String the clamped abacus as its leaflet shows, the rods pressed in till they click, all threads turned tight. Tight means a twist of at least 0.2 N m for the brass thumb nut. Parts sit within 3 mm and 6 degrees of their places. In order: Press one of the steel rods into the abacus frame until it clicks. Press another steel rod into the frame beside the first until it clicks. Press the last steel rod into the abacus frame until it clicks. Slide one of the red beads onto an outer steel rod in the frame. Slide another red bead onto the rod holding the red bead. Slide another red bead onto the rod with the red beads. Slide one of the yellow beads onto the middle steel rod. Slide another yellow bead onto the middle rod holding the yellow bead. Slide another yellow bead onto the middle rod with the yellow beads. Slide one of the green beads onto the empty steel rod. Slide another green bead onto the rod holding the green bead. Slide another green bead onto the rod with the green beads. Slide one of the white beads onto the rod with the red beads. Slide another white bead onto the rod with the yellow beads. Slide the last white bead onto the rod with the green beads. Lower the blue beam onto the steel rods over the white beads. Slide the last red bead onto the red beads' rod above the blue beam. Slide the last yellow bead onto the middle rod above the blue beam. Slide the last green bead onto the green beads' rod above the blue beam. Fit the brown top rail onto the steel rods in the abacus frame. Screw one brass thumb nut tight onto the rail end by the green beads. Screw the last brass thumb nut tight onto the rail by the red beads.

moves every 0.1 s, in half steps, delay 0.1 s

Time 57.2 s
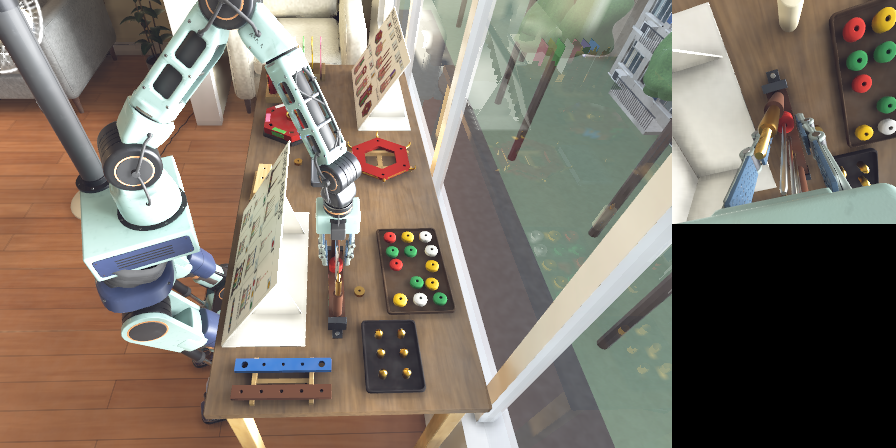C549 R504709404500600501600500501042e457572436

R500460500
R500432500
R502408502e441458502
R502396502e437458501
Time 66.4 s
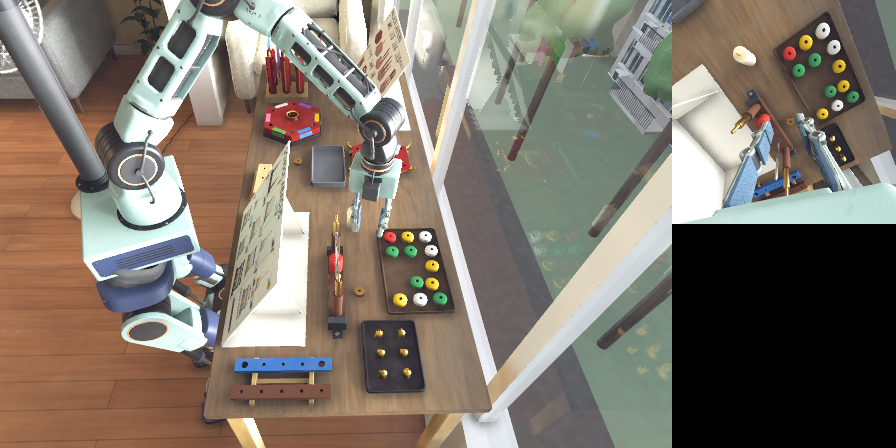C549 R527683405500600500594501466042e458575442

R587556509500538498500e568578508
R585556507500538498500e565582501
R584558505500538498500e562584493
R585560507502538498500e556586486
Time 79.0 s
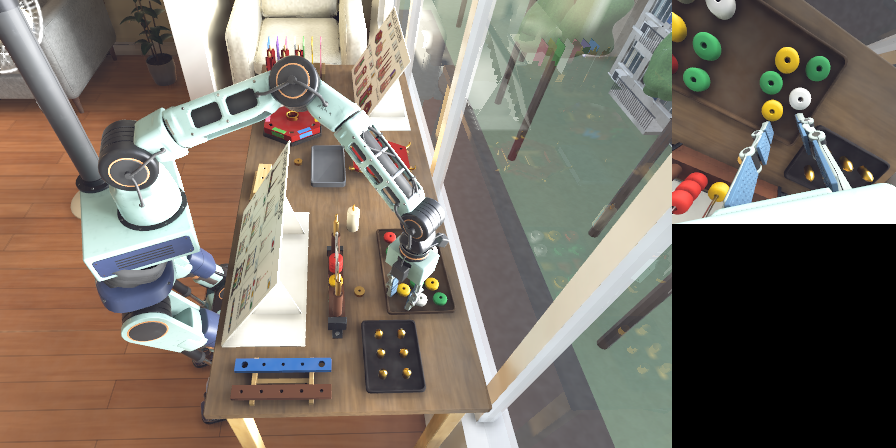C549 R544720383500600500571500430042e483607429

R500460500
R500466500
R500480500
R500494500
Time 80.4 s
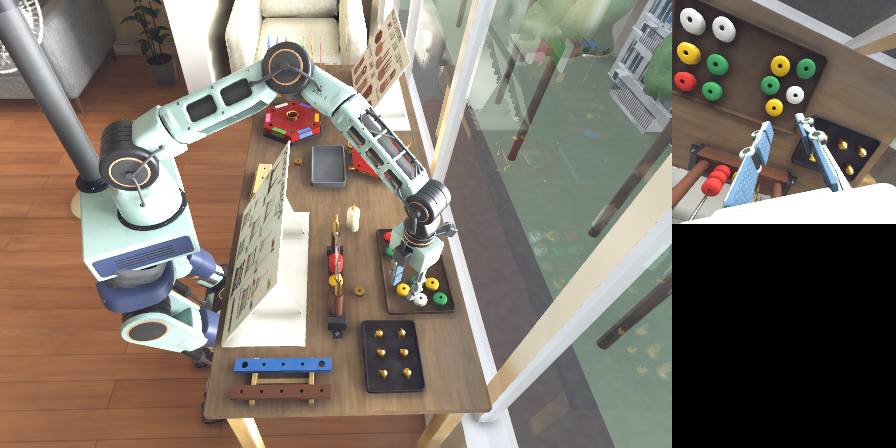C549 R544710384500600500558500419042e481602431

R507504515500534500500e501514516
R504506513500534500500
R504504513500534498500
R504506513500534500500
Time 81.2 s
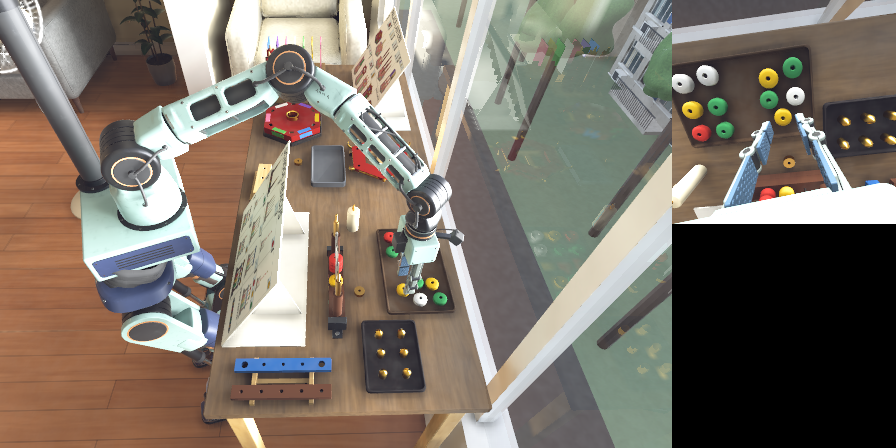C549 R547712390500600500514500401042e481607437

hold
hold
hold
hold
R500512500
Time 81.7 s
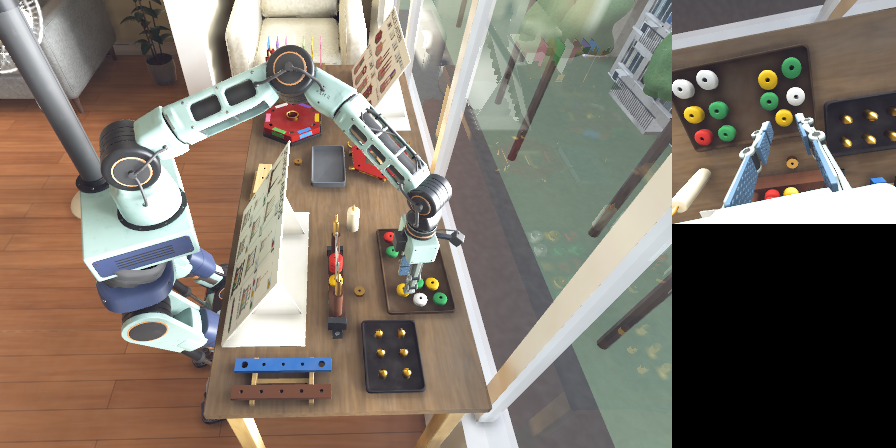C549 R547712390500600500511500401042e481607437

R500526500
R500540500
R498544500e509528503
R500530500
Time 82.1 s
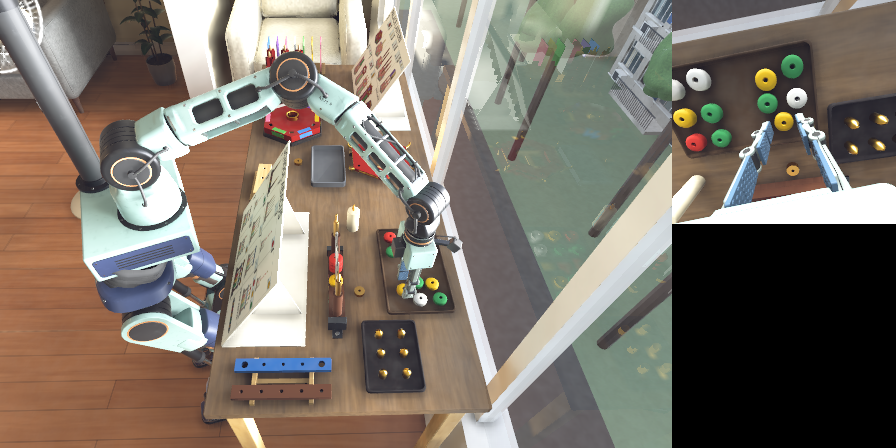C549 R547719390500600500511500401042e483612437

R500514500
R500504502
hold
hold
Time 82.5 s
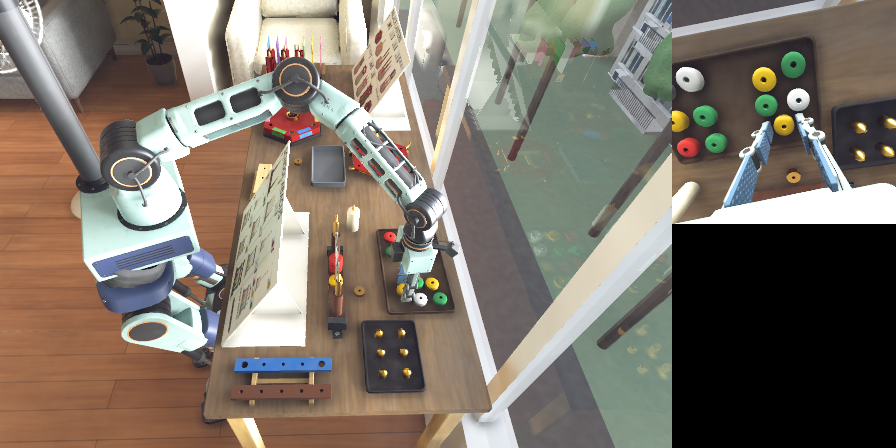C549 R547721391500600500511500401042e483613437

R500500500500500500478
hold
hold
hold
hold
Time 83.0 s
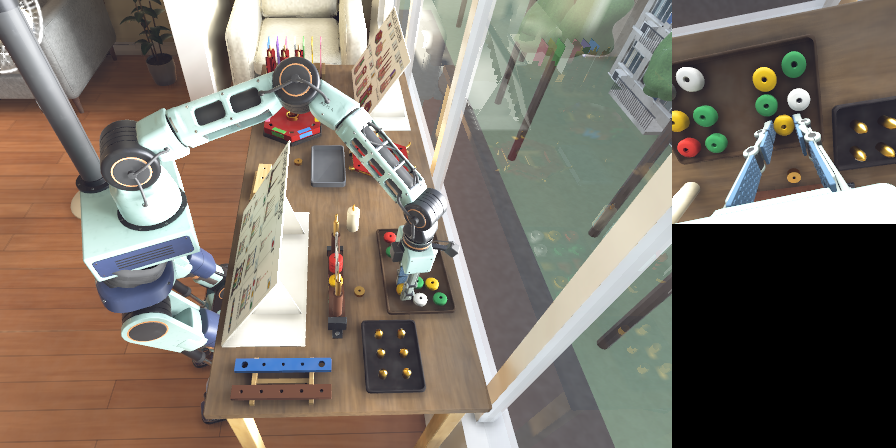C549 R547721391500600500511500401033e483613437

hold
hold
hold
R500482500500498500500
R498464500500494500500
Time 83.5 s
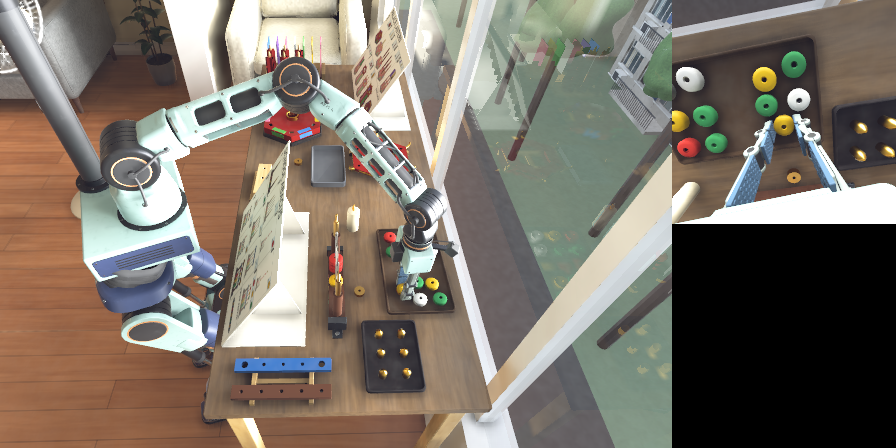C549 R547721391500600500511500401033e483613437

R494450499500482500500
R488448500500468500500
R482446501500462500500
R476448502500462502500e479456506
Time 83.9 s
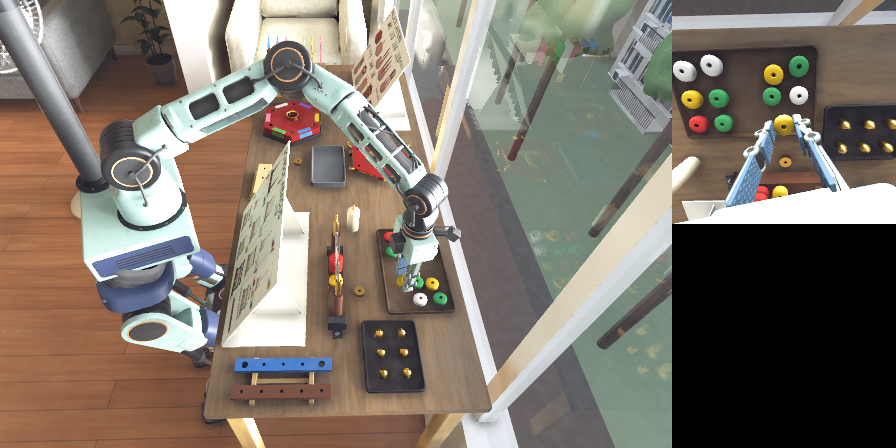C549 R544709391501600500532500405033e479602437

R472450501500464502500e477458508
R468452502500464502500
R466454502500462500500
R464454500500462500500
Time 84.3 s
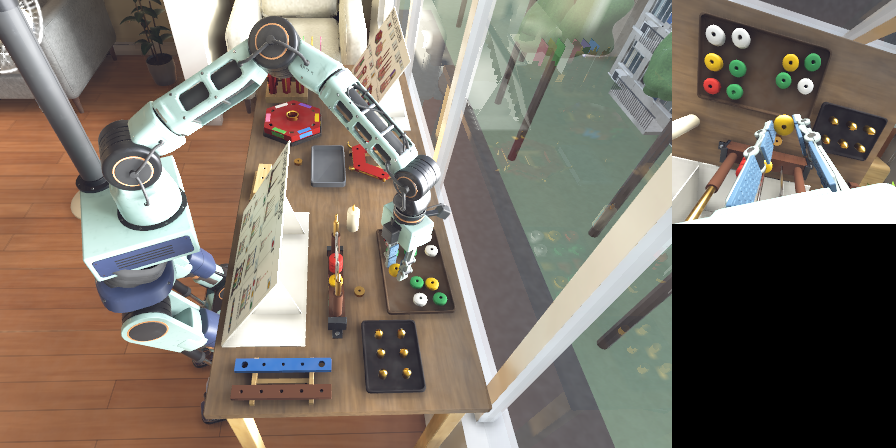C549 R538699391501600500554500416033e475595439

R462456503500462502500
R462458503500462502500
R460458501500462500500
R456460502500464500500e460454501
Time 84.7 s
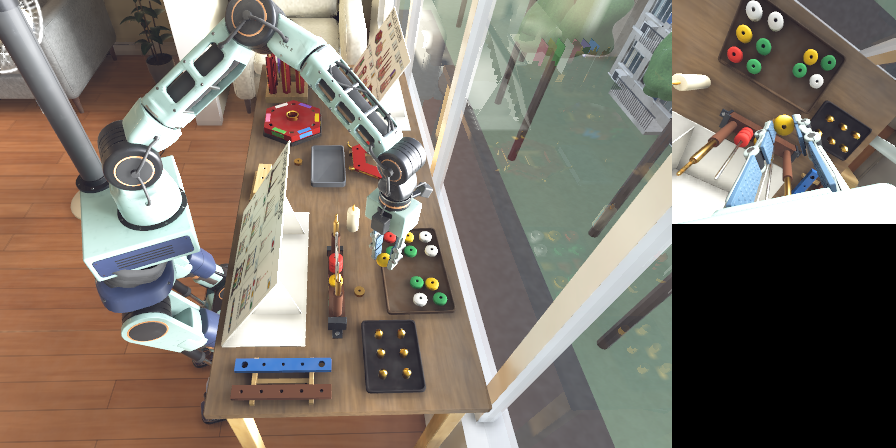C549 R528689392501600501579499439033e464580438

R456462504498464502500
R456462504498462502500
R456464502500462502500
R453466500502464502500
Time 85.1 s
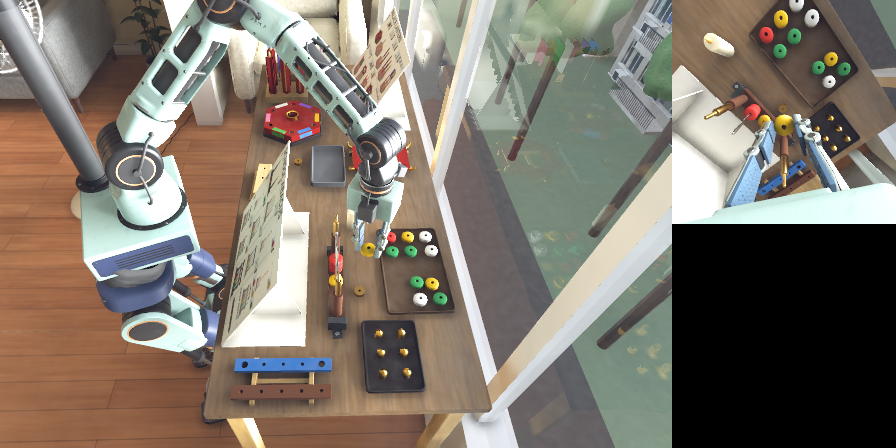C549 R520681392501600500592499460033e457572438

R452468502500464502500
R452470502500464500500
R452478502500464500500
R456486502500468502500e459476489
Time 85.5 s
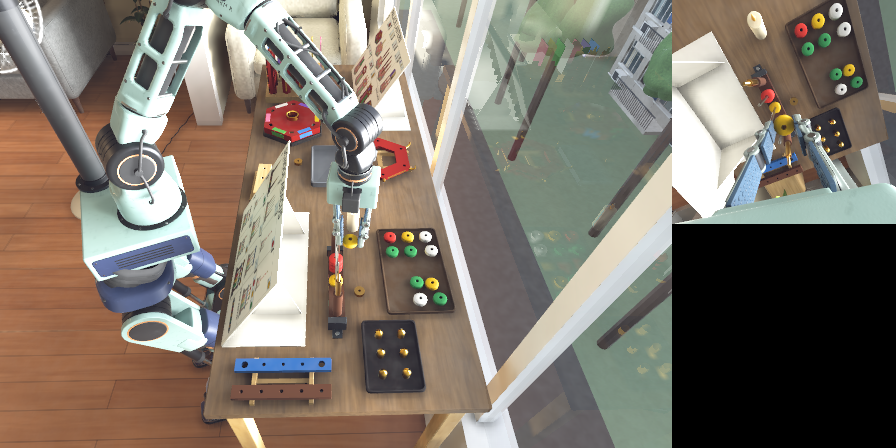C549 R508674393501600501600499491033e443561432

R472496503500478502500
R486504502500490502500
hold
R500502498500500500500
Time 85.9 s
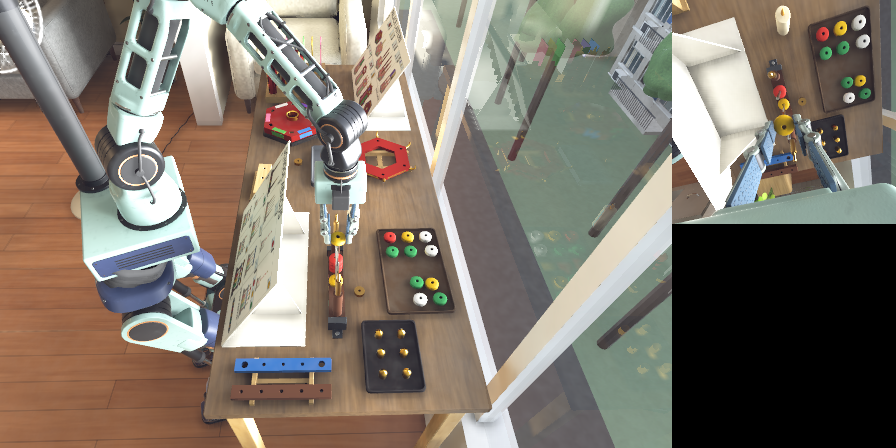C549 R504674393500600501600500501033e440559432

hold
hold
hold
R500510500
R500522500
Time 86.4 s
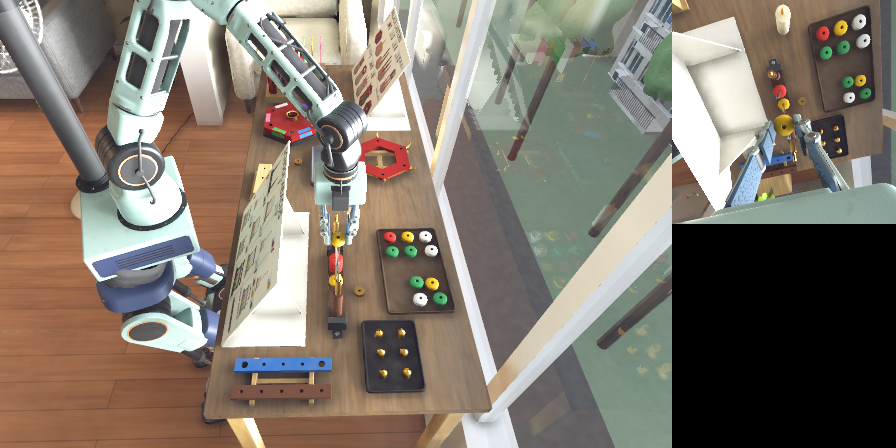C549 R504675393501600501600499501033e440559432

R500526500
R502524500
R500528500
R500538500
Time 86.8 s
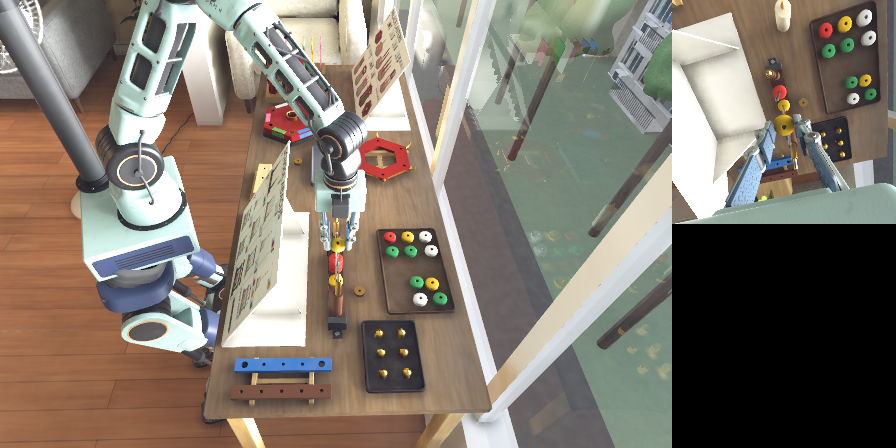C549 R504681393501600501600499501033e444561432

R500558500
R500576500e546530506
R500586500e552538505
R500588502e551538499
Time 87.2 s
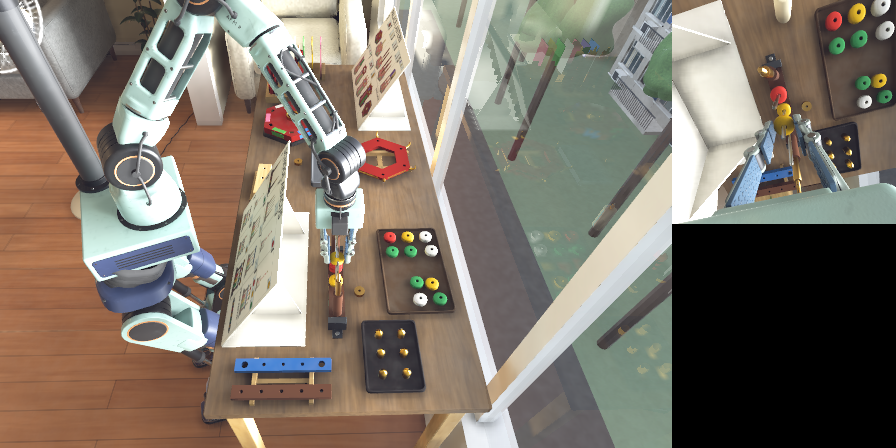C549 R504697393500600501600500501033e453568433

R500576500e543534492
R500560500e535528492
R500538500e521518494
R500518500500500498510
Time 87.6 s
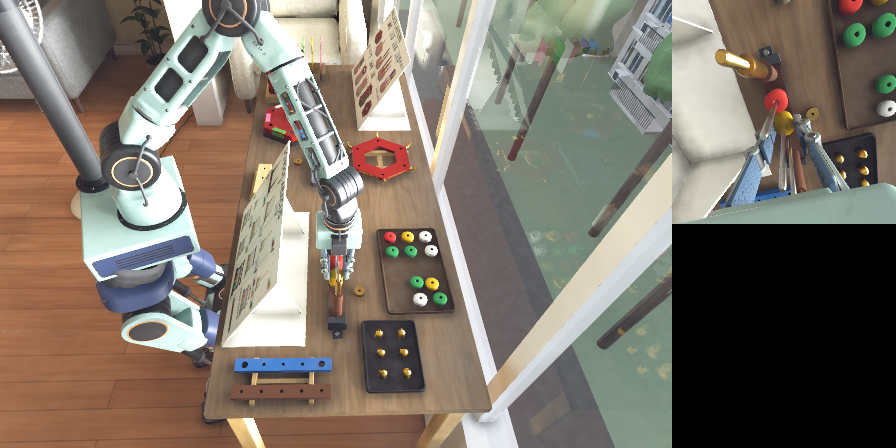C549 R504710393501600501600499501033e461574431

R500504500500500500509
hold
hold
hold
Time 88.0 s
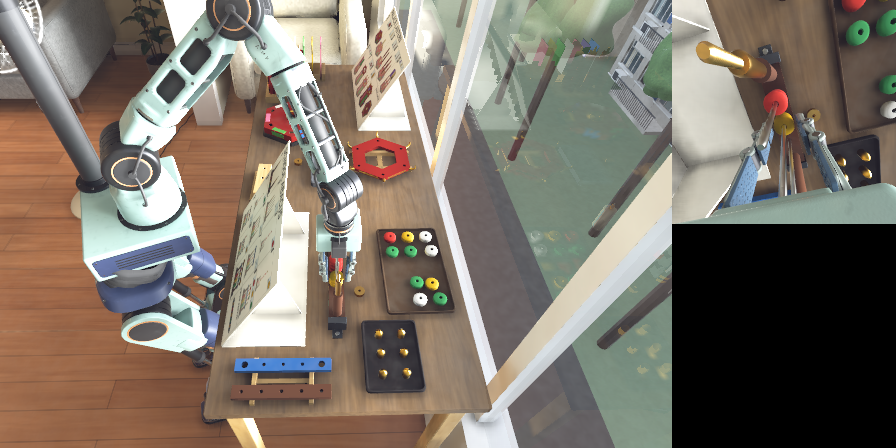C549 R504711393500600501600500501042e462575431

hold
R500480500
R500458500
R500428500
R500406500e443456510
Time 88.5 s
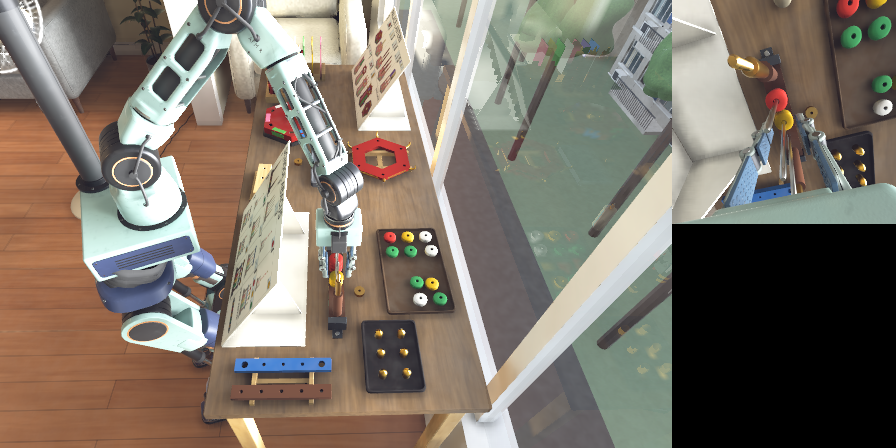C549 R504702393501600501600499501042e456570432

R500396502500500500500e439456509
R502402502500502500500e444462504
R508418501500514500500e460476503
R516438501500526500500
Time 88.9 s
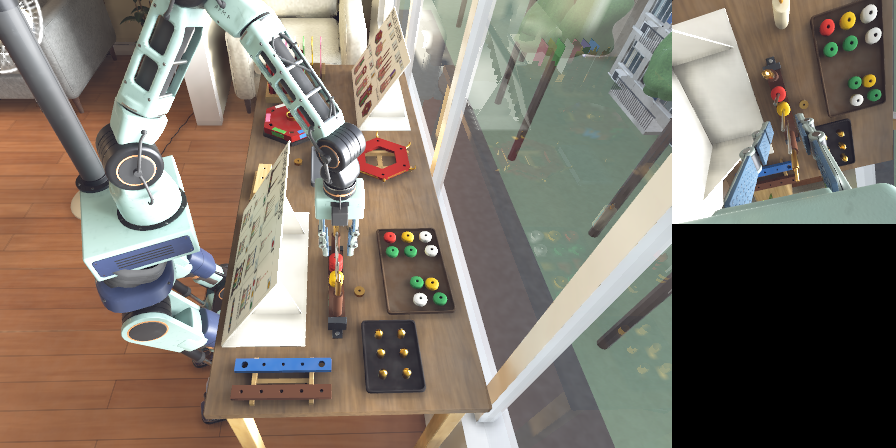C549 R504681393502600501600498497042e444561433

R531466501500534502500
R541488501500536502500
R545506500500536502500
R545512502500538500500
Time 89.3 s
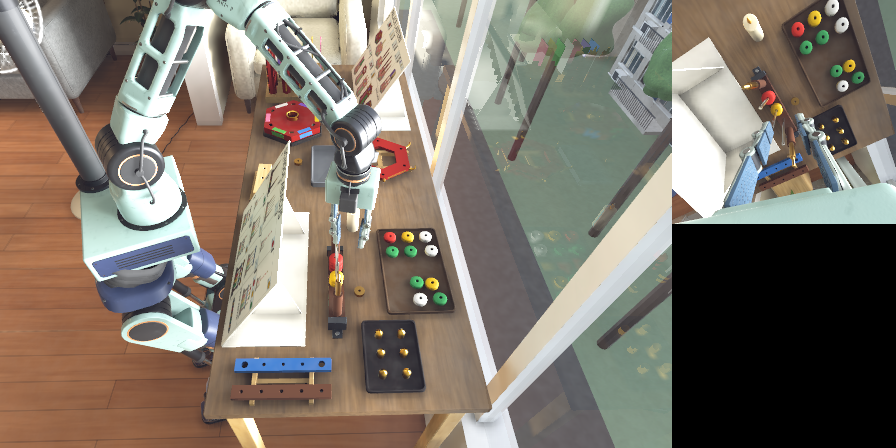C549 R512677393501600501596500471042e448565436

R543518502500538500500
R541520503500538500500e540538519
R541520501500538498500e536538520
R541522503500538498500
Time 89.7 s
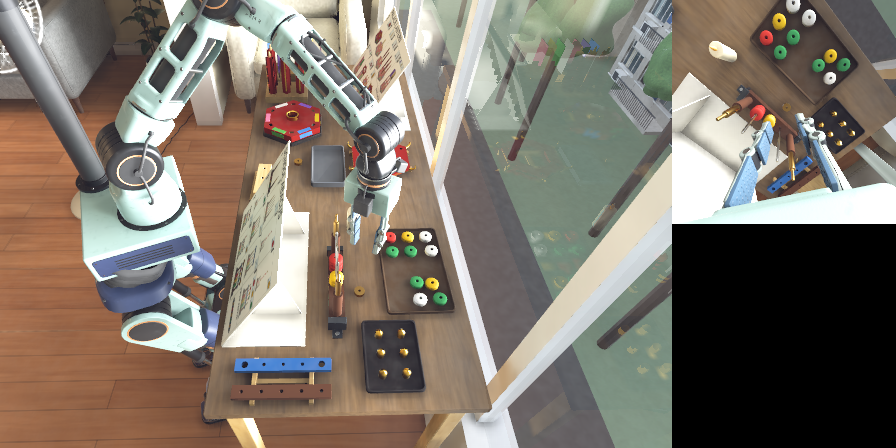C549 R522681394501600501583500444042e457573440

R539524501500536500500
R539524501500538500500
R539526501500538498500
R539526501500536498500
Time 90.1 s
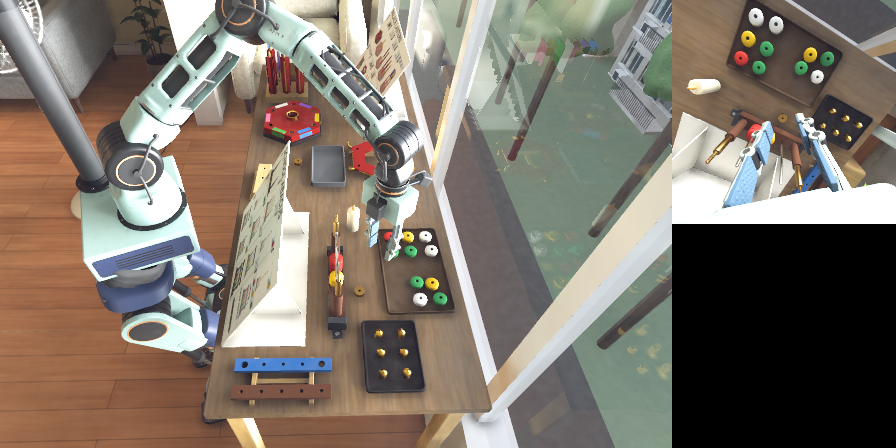C549 R531686394501600500563500423042e465582441

R537526502500536500500
R537526502500538500500
R537526502500538498500e527542505
R537526502500536498500e527544505
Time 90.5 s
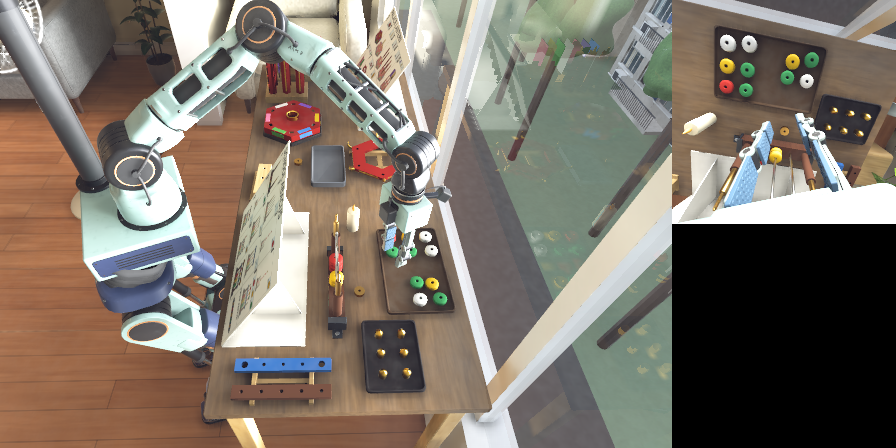C549 R539691394500600500538500408042e472591442

R536526500500536500500
R535526500500538500500
R535528502500536498500
R537528502500538498500
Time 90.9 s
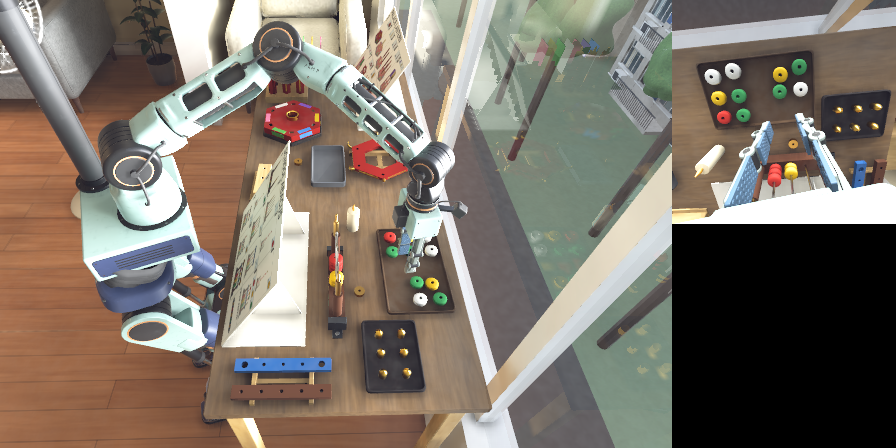C549 R546696394500600500515500401042e476598441

R537528502500538500500
R535528500500536500500
R535528500500536498500
R535528502500538498500
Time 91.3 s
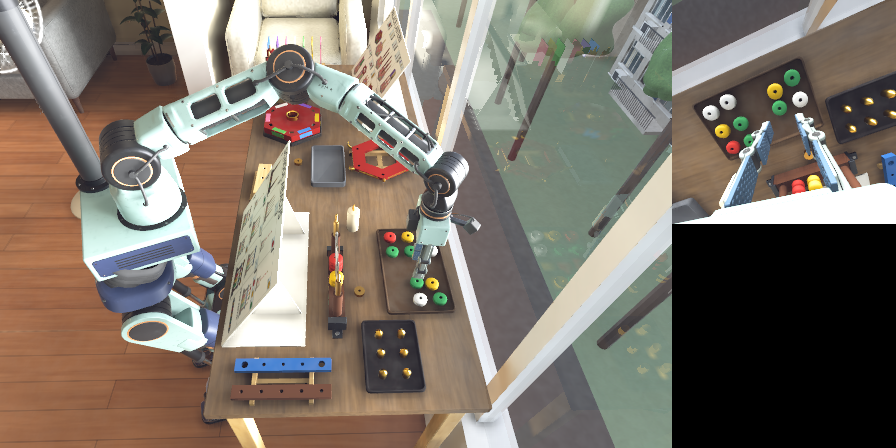C549 R555703395500600500483500402042e482610437

R537528502500538498500e520548484
R535528502502536498500
R533528500500534500500
R531524501500532500500
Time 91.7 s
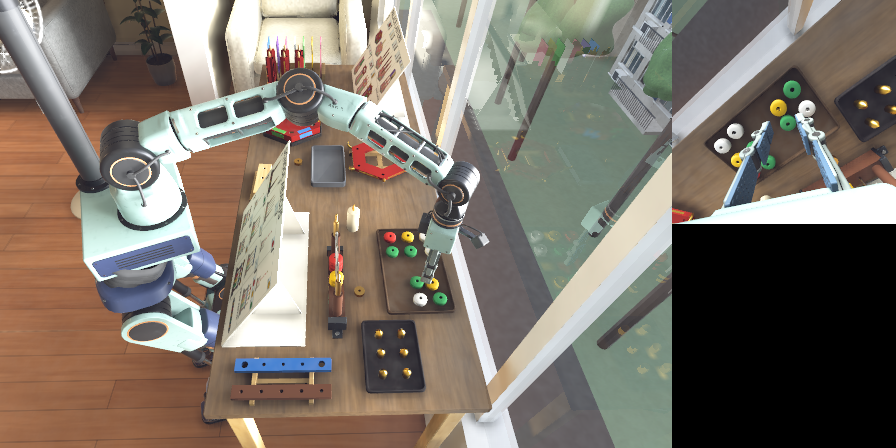C549 R563709395499600500456499410042e486620432

R520518500500522498500
R510508500500510498500
R504502501
hold
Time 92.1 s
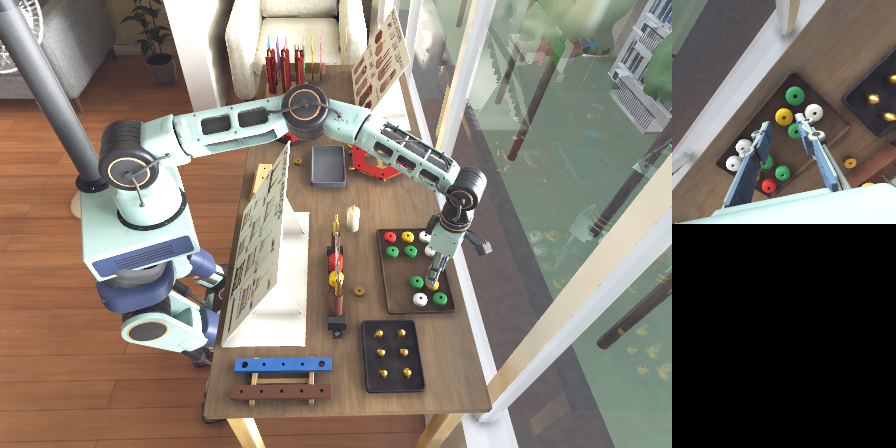C549 R566712395500600499446499416042e487624430

hold
hold
hold
R500512498
R500526498
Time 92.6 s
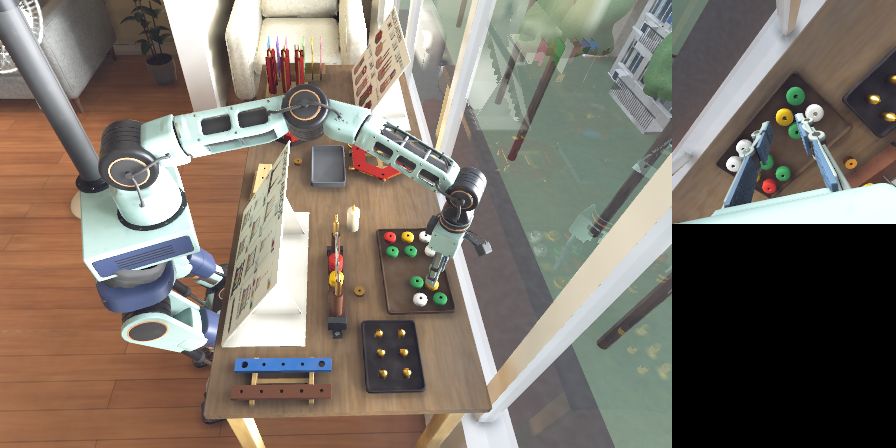C549 R566713395500600500447500415042e487624430

R500538498
R500540500502500500500
R500530500
R500514500
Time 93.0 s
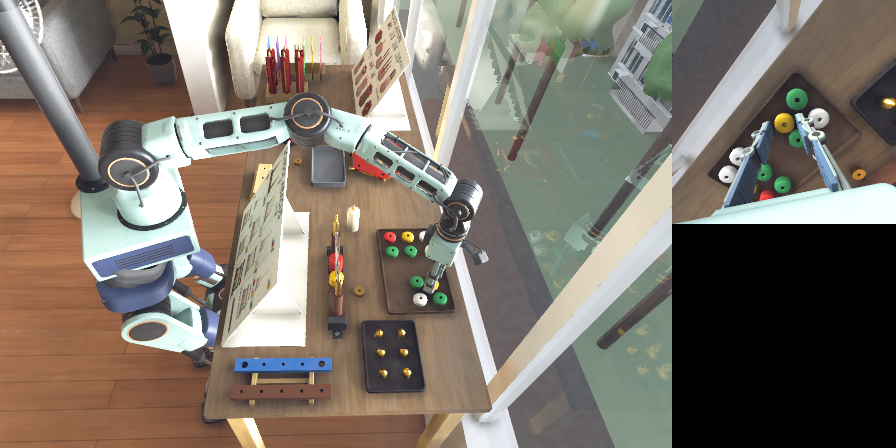C549 R566721395500600500447500415042e488628429

R500504500
R500500500
R500500500500500500477
hold
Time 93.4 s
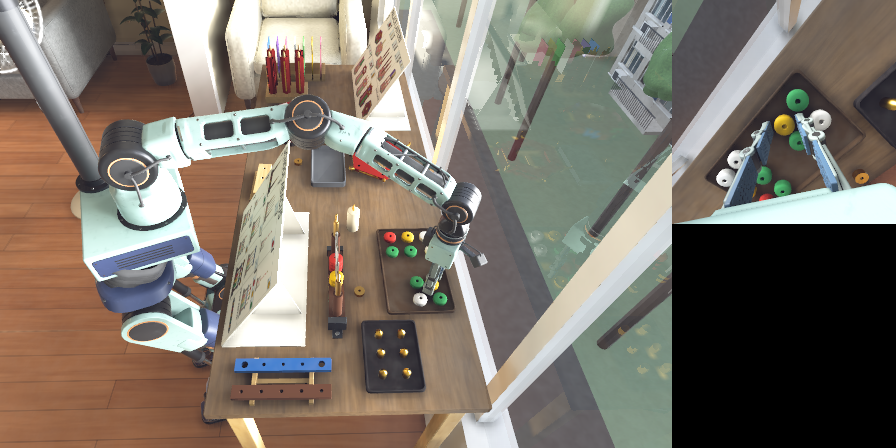C549 R566721395500600500447500415042e488629429

hold
hold
hold
hold
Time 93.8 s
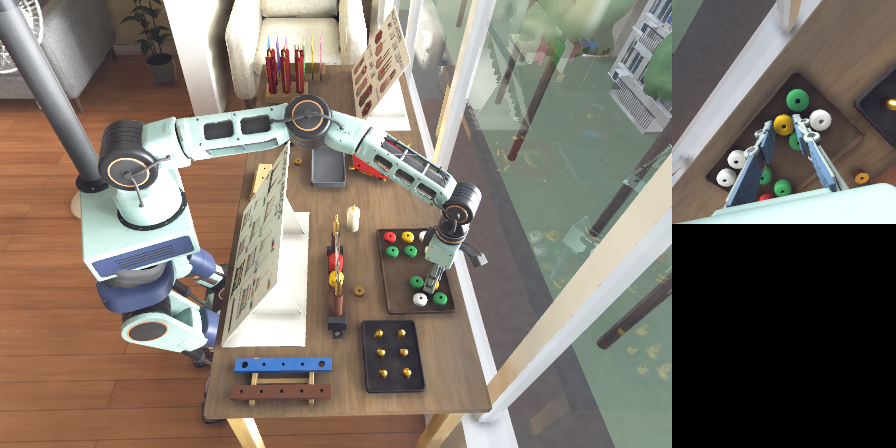C549 R566721395500600500447500415032e488629429

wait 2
R500480500
R500460500500498500500
R498448500500488500500e492474512
R496450499500478500500
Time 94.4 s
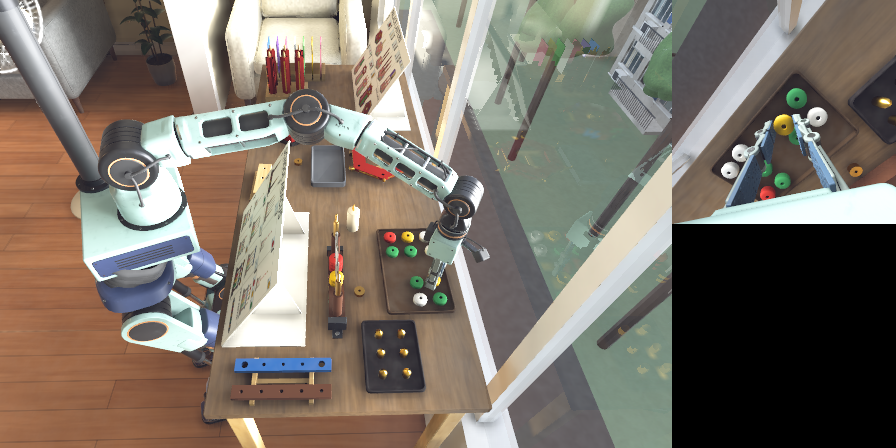C549 R566715395500600500448500415032e488626429

R492450501500470500500
R486452499500466500500
R482454499500462500500
R478458500498462502500
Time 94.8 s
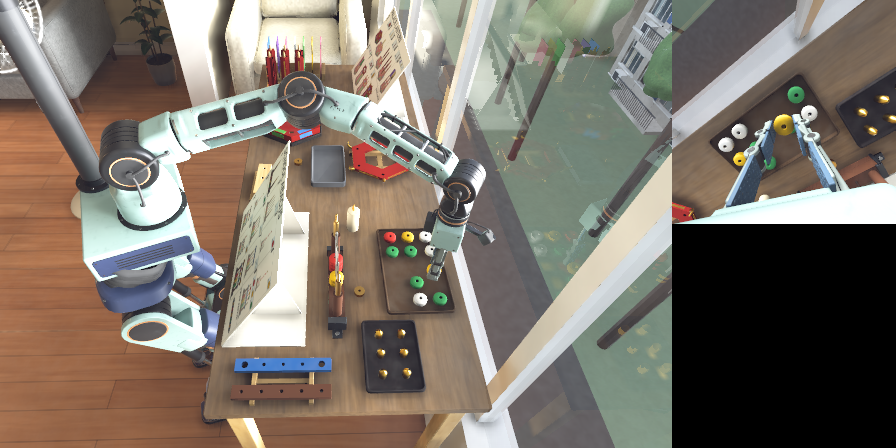C549 R563703394501600500473501404032e485616432

R473460499498462502500
R469462499500462500500
R467466500500462500500e479458520
R465468498500462500500e479462520
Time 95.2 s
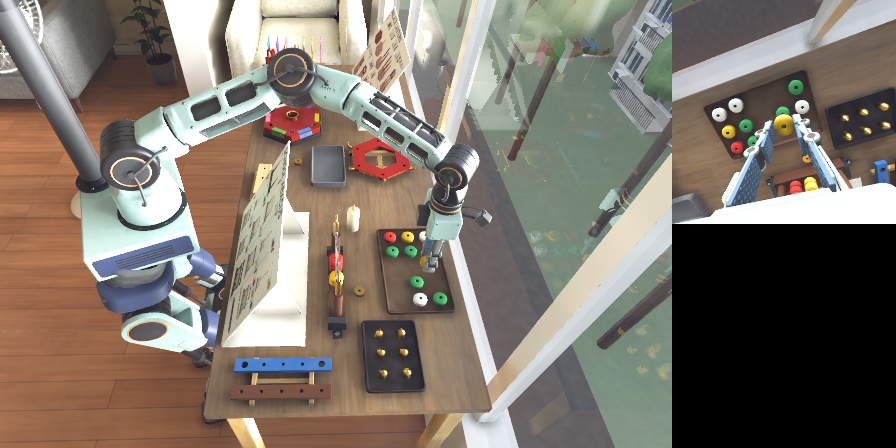C549 R557696394501600500499500400032e482608435

R463470498500462502500
R461470497500462502500
R459472499500462500500
R459474499498462500500
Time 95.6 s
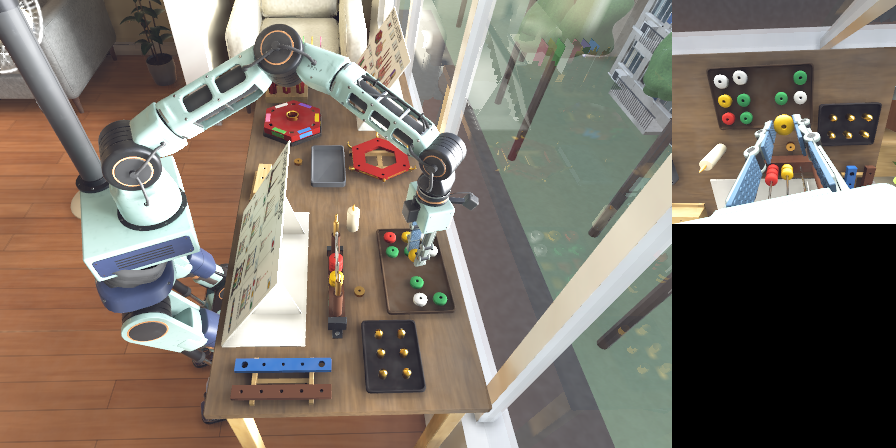C549 R547689394502600500531500405032e475596439

R459476499498462502500
R457478498500462502500
R455480498500462502500
R455480498500462500500e468462506
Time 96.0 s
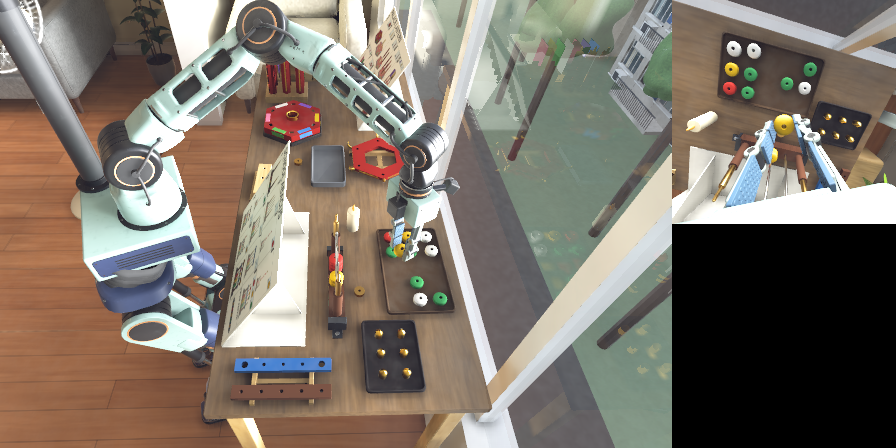C549 R539685394501600500554500416032e470588440

R455480500500462500500
R457482499500464502500
R455482498500462502500
R455484498500462500500
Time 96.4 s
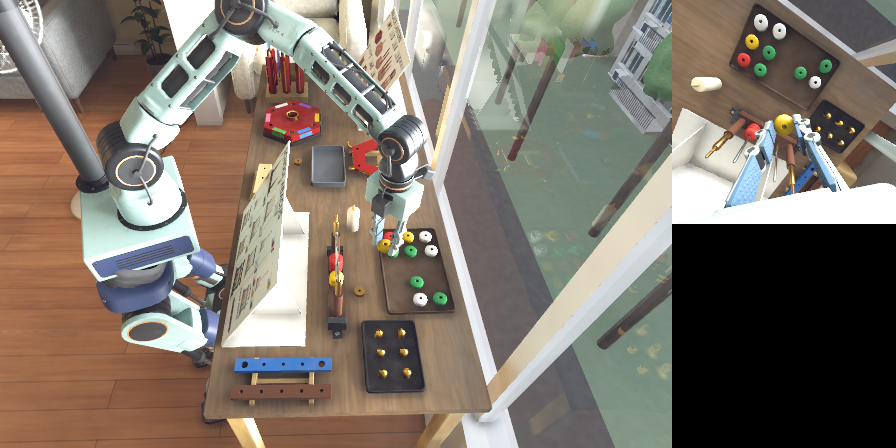C549 R528680394501600501578499438032e461577440

R453484498500462500500
R455486498498462502500e465468496
R455486498498462502500e464468494
R455488500500464500500e463468488
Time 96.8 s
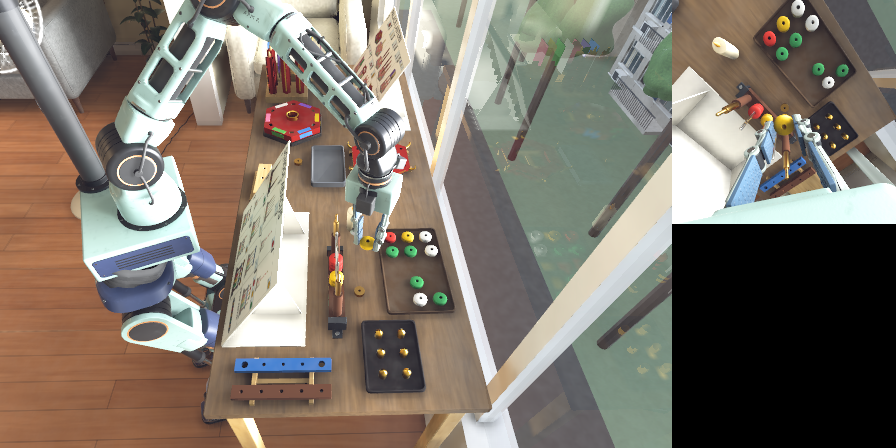C549 R518677393501600500593499464032e452569438

R453488498500464500500e461466485
R453488496500462502500e460468483
R457490498500464502500e462472482
R461492499500468502500e465476484
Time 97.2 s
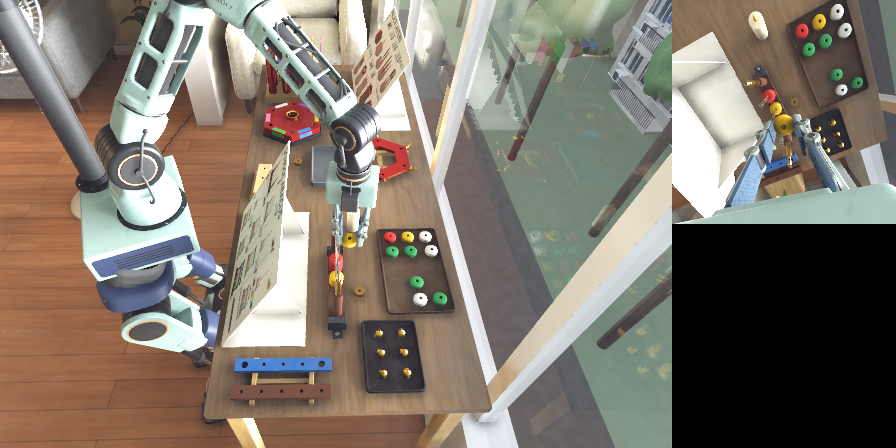C549 R509675393501600501599499488032e445563435

R473494499500480500500e476484490
R486496500500490500500
hold
R498500500
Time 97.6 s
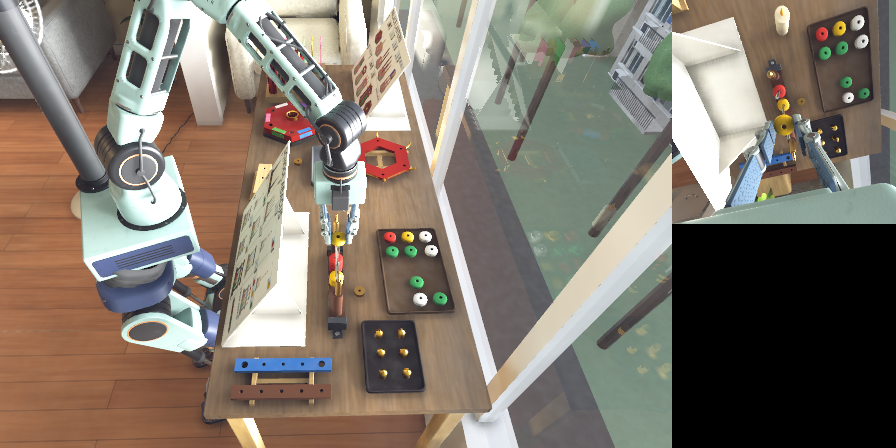C549 R504674393501600501600499502032e439559433

hold
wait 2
R500514500
R500526500
R500528500
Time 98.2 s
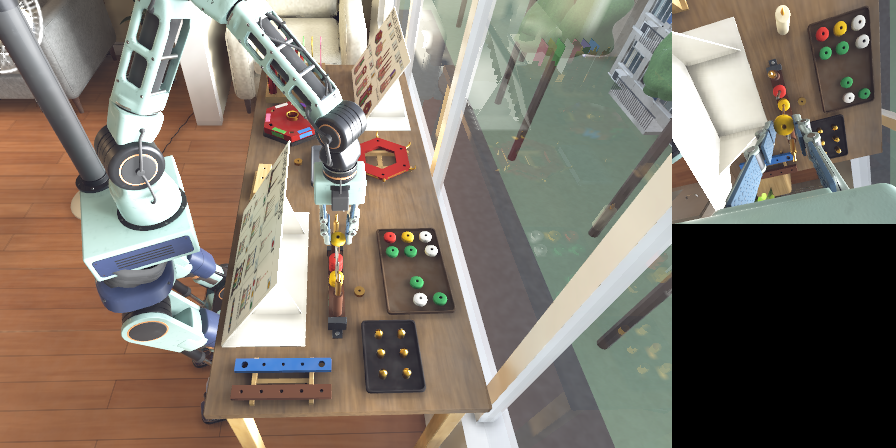C549 R503675393501600501600499501032e440560433

R500526500
R500538500
R500554500500500502500
R500574500
